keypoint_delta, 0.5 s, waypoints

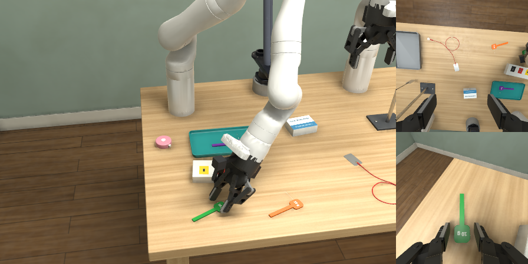R 49 769 736, -49 82 -30, -53 0 85, 44. L 414 465 896, 0 100 0, -98 0 -21, 85. Camera 799, -1 60 80, 100 1 0

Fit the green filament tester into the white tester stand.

R499504500480499533522499465 L500500500
